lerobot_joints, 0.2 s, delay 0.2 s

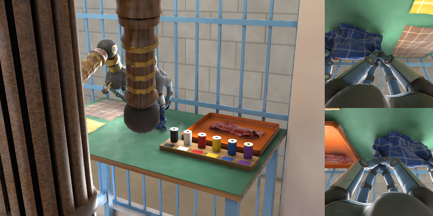R joints -39 12 6 99 -15 -88 -15, 651 59 99, 45 1 -89, 62 71 32, 2, tips 0 -9 179, 13 2 181, 0 13 180, -10 0 181. L joints -74 1 74 113 -1 -86 -44, 649 236 98, 45 0 -89, -64 70 -33, 0, tips 0 8 183, 10 0 184, -1 -10 184, -10 -1 182. Torso joints 514. Base. Camera -643 -750 618, 80 50 -33, 52 -85 -2
{"right_j1.pos": -39.5, "right_j2.pos": 11.8, "right_j3.pos": 6.3, "right_j4.pos": 99.3, "right_j5.pos": -15.3, "right_j6.pos": -87.7, "right_j7.pos": -15.2, "right_grip.pos": 1, "right_thumb_x.pos": 0.0, "right_thumb_y.pos": -8.9, "right_thumb_z.pos": 179.2, "right_index_x.pos": 13.4, "right_index_y.pos": 1.9, "right_index_z.pos": 180.9, "right_middle_x.pos": 0.1, "right_middle_y.pos": 12.8, "right_middle_z.pos": 180.5, "right_ring_x.pos": -9.9, "right_ring_y.pos": -0.5, "right_ring_z.pos": 180.5, "left_j1.pos": -74.3, "left_j2.pos": 0.8, "left_j3.pos": 74.2, "left_j4.pos": 113.3, "left_j5.pos": -0.6, "left_j6.pos": -86.4, "left_j7.pos": -44.5, "left_grip.pos": 0, "left_thumb_x.pos": 0.0, "left_thumb_y.pos": 7.7, "left_thumb_z.pos": 182.5, "left_index_x.pos": 10.0, "left_index_y.pos": 0.1, "left_index_z.pos": 183.6, "left_middle_x.pos": -1.0, "left_middle_y.pos": -10.3, "left_middle_z.pos": 183.8, "left_ring_x.pos": -9.9, "left_ring_y.pos": -0.6, "left_ring_z.pos": 182.0, "t1.pos": 514.4, "forward.pos": 0.0, "left.pos": 0.0, "turn_left.pos": 0.0}

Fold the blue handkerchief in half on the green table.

{"right_j1.pos": -39.4, "right_j2.pos": 16.3, "right_j3.pos": 10.0, "right_j4.pos": 91.4, "right_j5.pos": -13.2, "right_j6.pos": -87.6, "right_j7.pos": -18.0, "right_grip.pos": 0, "right_thumb_x.pos": 0.0, "right_thumb_y.pos": 17.5, "right_thumb_z.pos": 161.3, "right_index_x.pos": -28.1, "right_index_y.pos": -0.1, "right_index_z.pos": 149.7, "right_middle_x.pos": 0.3, "right_middle_y.pos": -26.9, "right_middle_z.pos": 150.6, "right_ring_x.pos": 27.9, "right_ring_y.pos": 0.0, "right_ring_z.pos": 149.6, "left_j1.pos": -62.7, "left_j2.pos": 13.6, "left_j3.pos": 71.7, "left_j4.pos": 105.4, "left_j5.pos": -8.9, "left_j6.pos": -87.1, "left_j7.pos": -56.4, "left_grip.pos": 0, "left_thumb_x.pos": 0.0, "left_thumb_y.pos": -25.8, "left_thumb_z.pos": 160.8, "left_index_x.pos": -38.8, "left_index_y.pos": -0.2, "left_index_z.pos": 149.7, "left_middle_x.pos": -0.4, "left_middle_y.pos": 36.0, "left_middle_z.pos": 149.7, "left_ring_x.pos": 31.8, "left_ring_y.pos": -0.1, "left_ring_z.pos": 149.3, "t1.pos": 514.9, "forward.pos": 0.0, "left.pos": 0.0, "turn_left.pos": 0.0}
